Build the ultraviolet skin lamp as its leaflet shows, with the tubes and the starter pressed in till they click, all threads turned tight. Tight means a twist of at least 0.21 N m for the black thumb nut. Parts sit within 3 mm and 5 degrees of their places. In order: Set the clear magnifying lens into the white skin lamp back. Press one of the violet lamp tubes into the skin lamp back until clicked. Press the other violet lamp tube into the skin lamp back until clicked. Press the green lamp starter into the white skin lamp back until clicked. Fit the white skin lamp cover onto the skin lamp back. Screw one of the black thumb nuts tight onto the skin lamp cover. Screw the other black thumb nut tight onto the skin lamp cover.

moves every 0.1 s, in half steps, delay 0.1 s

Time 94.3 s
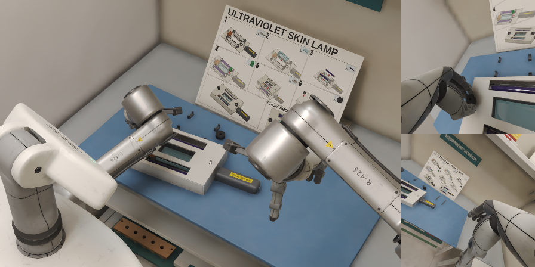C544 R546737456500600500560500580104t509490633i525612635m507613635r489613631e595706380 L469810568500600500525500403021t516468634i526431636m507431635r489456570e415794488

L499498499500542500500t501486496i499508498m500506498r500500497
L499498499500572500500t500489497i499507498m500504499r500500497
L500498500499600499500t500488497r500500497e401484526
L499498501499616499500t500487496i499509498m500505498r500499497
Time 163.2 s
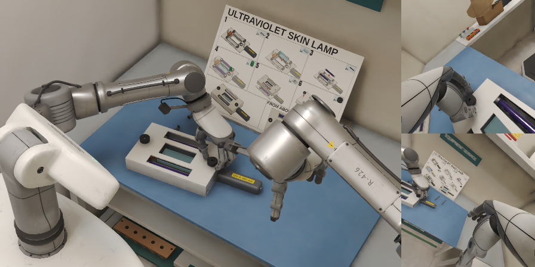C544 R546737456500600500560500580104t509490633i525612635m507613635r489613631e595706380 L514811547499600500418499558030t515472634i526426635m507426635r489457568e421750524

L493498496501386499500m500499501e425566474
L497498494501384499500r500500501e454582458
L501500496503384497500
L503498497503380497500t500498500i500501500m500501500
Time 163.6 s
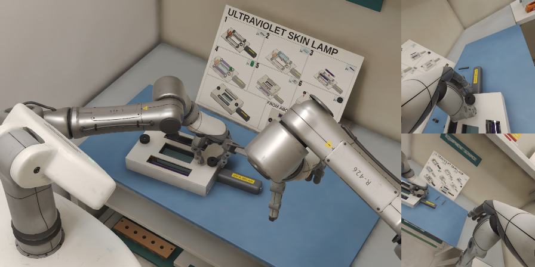C544 R546737456500600500560500580104t509490633i525612635m507613635r489613631e595706380 L513811546498600499402498481031t515473634i526426635m507425636r489457571e405762520

L501498496504378499500t501495500i500504500m500505500
L501498496503378500500t501494500i500505500m500506500r500500501
L500498497503394500500t501495500i500505500m500506500
L499498496504414501500t500499500i500505500m500505500
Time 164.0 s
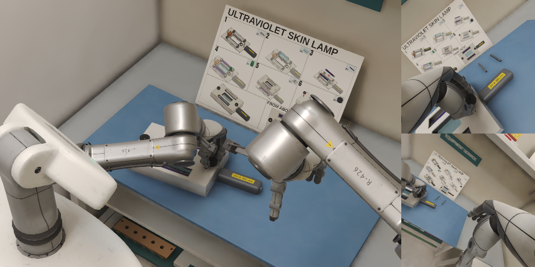C544 R546737456500600500560500580104t509490633i525612635m507613635r489613631e595706380 L514811546501600498450498413023t515468635i526429636m507430636r489457571e413777508

L497500497503464503500t500494498i499502499m500503498r500499499
L499500499503524503500t501487496i499504498m500506497r500500497
L497500500501574501500t502483494i498507497m500509495r500500497e441474537
L497498500500604500500t501483495m500508497r500500497
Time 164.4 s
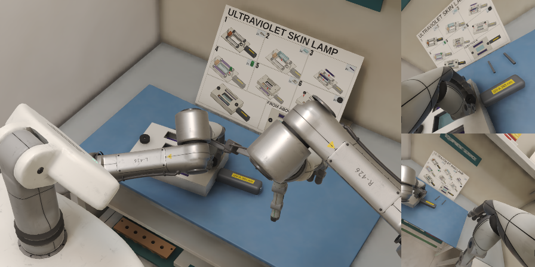C544 R546737456500600500560500580104t509490633i525612635m507613635r489613631e595706380 L514811546499600500459499409020t516467634i526431635m507431635r489457570e420780504

L497498500499618499500t501484495m499509497r500500497
L497498500499622499500t501484496r500500497
L499498499497620497500t501484496r500500497
L497498500497616497500t501484496r500499497
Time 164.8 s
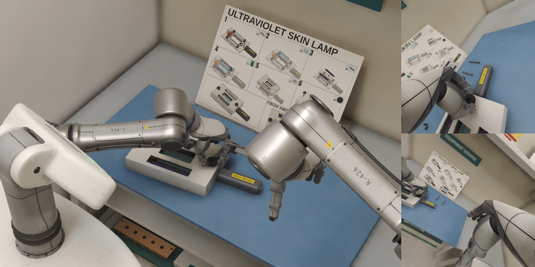C544 R546737456500600500560500580104t509490633i525612635m507613635r489613631e595706380 L514811546498600500405498469019t516466634i525431635m506431635r489457566e406769515

L497498500497614497500t501484495r500499497
L499496499497614497500t501484495r500499497
L500496497497606497500t500492498i500504499m500504498r500500499
L500496497496590499500t500501500i500501500m500501500r500501502
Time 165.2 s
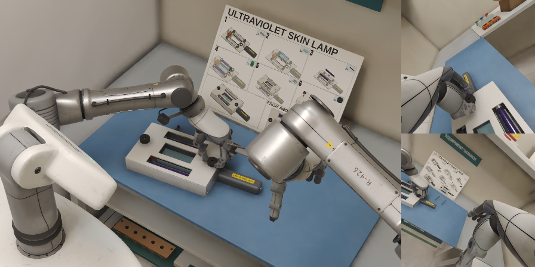C544 R546737456500600500560500580104t509490633i525612635m507613635r489613631e595706380 L514811547499600501412499548019t516466634i525431635m506431635r489455562e412753524

Li499500500m500499500
L499496496499488501500t500501500i499499500
L496498496501436501500i500499500m500499500
L494498497501406501500t500500499i500499500m500499500
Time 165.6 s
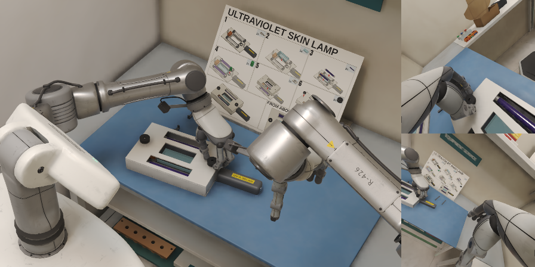C544 R546737456500600500560500580104t509490633i525612635m507613635r489613631e595706380 L514811547499600500421499562023t515469634i525430635m506430635r489456564e421750524

L496498496501392499500t499503500i500496500m500496500e422562477
L499498496500386497500i500496500m500496500
L500500494500382497500e474588449
L500498497503380500500i500501500
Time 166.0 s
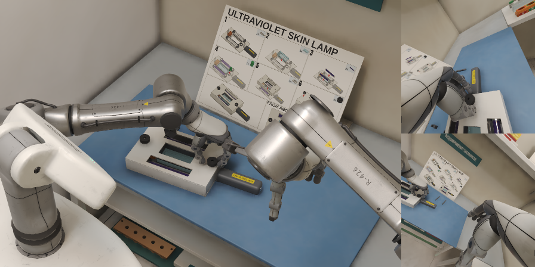C544 R546737456500600500560500580104t509490633i525612635m507613635r489613631e595706380 L513811546499600499401499490030t515471634i525425635m506426636r489456564e406760520

L500500497504378499500t501496500m501504500r500500507
L501498499504378499500t501494500i500505500m501505500
L501500499504386501500m501505500
L500498497503404503500t501496500i500501500m500501499
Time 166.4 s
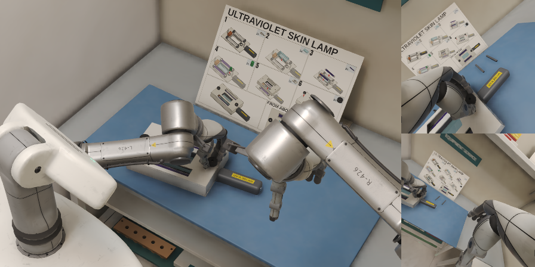C544 R546737456500600500560500580104t509490633i525612635m507613635r489613631e595706380 L513811546501600498443499418023t516468634i525428635m507429636r489457570e411777508

L500498497503442503500t500495499i500501500m500502499
L499498499503500503500t501488496i499504499m500505498r500500497
L497500500501554501500t501483494i499507498m500508497
L497500503500594500500t501484494r500500497e428464547
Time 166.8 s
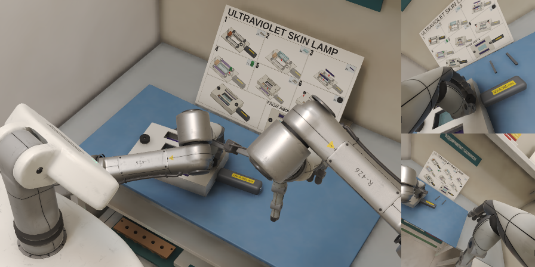C544 R546737456500600500560500580104t509490633i525612635m507613635r489613631e595706380 L514811546500600499465499406020t516466634i525429635m507431635r489456569e421781503

L499498501500614500500t501484495i499508498m500508498r500500497
L500498500499620499500t501484495r500500497
L500498500499620499500t501484495r500500497
L499498499497618497500t501483495r500499497
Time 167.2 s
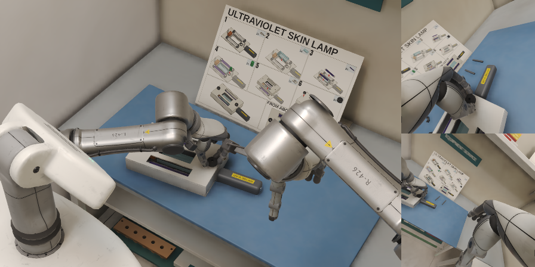C544 R546737456500600500560500580104t509490633i525612635m507613635r489613631e595706380 L513811546498600500408498460019t516466634i525430635m507432635r489456566e407771513

L499498499497618497500t501483495r500499497
L499498499497616497500t501483495r500499497
L500496497496612499500t501488497i500505499m500505498r500500499
L501496496496596499500t500497499i500501499m500501499r500500501
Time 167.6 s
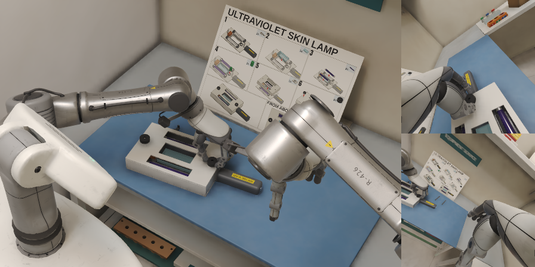C544 R546737456500600500560500580104t509490633i525612635m507613635r489613631e595706380 L514811547499600501409499541019t516466634i525430635m507432635r489455562e411755523

L500496494497568500500t500501500i499500500m500499500
L499496493500512500500i500499500
L497498494499456501500t500500499i500499500m500499500
L494498497501414501500t500499499i500498500m500499500
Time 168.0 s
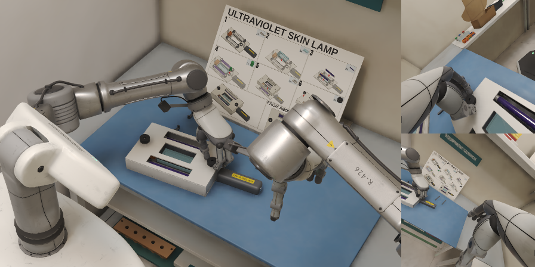C544 R546737456500600500560500580104t509490633i525612635m507613635r489613631e595706380 L514811547500600500425500566023t515469634i525429635m507431635r489455563e423750524

L494498497501394501500t500501499i500496500m500496500
L496498496501388499500t500502500i500497500e429550481
L499500496500388497500i500499500m500498499
L501500496500386497500i500501500m500499500
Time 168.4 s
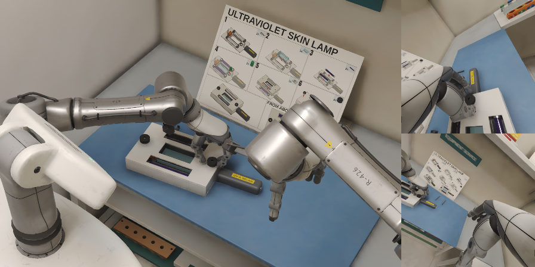C544 R546737456500600500560500580104t509490633i525612635m507613635r489613631e595706380 L513811546498600499400498498028t515470633i525425635m507426635r489455563e406757522

L503498497503382497500i501499500m500500501r500501508
L501498499504378499500t500497501i501502501m500504501
L500500497504380501500i500503501m500505500
L499500499503394503500t501496500i500505500m500506499r500500502
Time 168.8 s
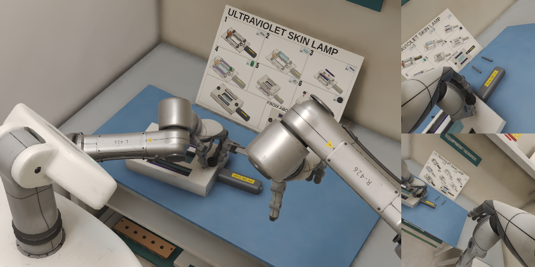C544 R546737456500600500560500580104t509490633i525612635m507613635r489613631e595706380 L513811546501600498435499424026t515470634i526426636m507428636r489456570e408773512

L500498497503416503500t501496500i500507500m500502500
L499498499503448503500t500495499i500504499m500503499
Lt501489497i499505498m500506498r500500497
L496498499t501483494i498508497m500509496
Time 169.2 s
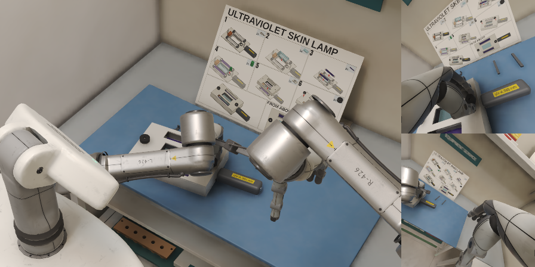C544 R546737456500600500560500580104t509490633i525612635m507613635r489613631e595706380 L514811546500600499480499402021t516467635i526430636m507430636r489456571e422780504

Lt501488496i498506498m500507497r500500497
Lt501490497m499506497r500500497
L497498500500522500500t501488497i499507498r500500497
L497498500500550500500t501486496m500507497r500500497
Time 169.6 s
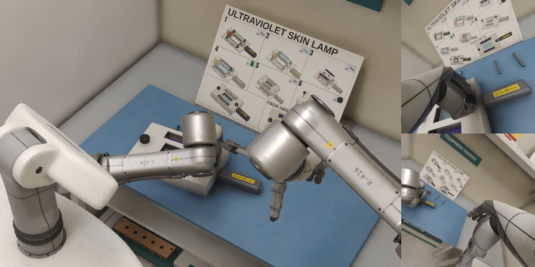C544 R546737456500600500560500580104t509490633i525612635m507613635r489613631e595706380 L514811546500600499479499402019t516466634i526430635m506431635r489456567e423780504

L497496500500582500500t501485496i499507498r500499497e432470540
L499498501499606499500t501485495i498508498r500499497
L499498501499618499500t501485495r500499497
L499496499499620496500t501485495
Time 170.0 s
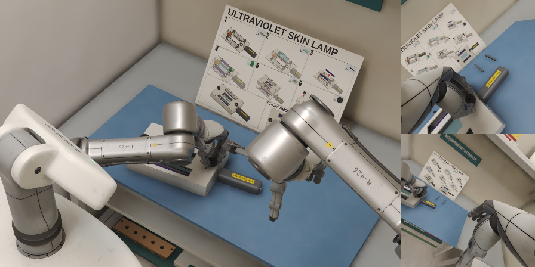C544 R546737456500600500560500580104t509490633i525612635m507613635r489613631e595706380 L514811546498600500426498433019t516466634i526431635m507431635r489455563e411774511

L499496499497618497500t501485496r500499498
L499498499497614497500t501485496
L499496499497612497500t501485496r500498499
L499496499497612497500t501484495
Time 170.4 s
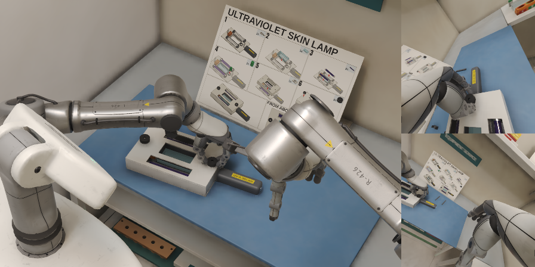C544 R546737456500600500560500580104t509490633i525612635m507613635r489613631e595706380 L514811547499600501401498510019t516466634i525431635m507431635r489454560e406758522

L500496497497606497500t500492498i499504499m500504499r499500500
L501494496496590499500t500501500i500501500m500501500r500501500
L500494494497546500500i500499500m500499500
L499496496499488501500t500501500
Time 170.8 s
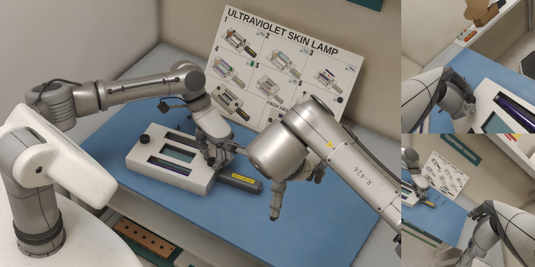C544 R546737456500600500560500580104t509490633i525612635m507613635r489613631e595706380 L514811547500600500429500571022t515468634i526430636m507431635r489454560e421749524

L496498496501438501500i500499500m500499500
L494498497501406501500t500500499i500499500m500499500
L496500496500390500500t500503500i500496500m500496500e421556481
L499498496500386497500t499504500e443578464
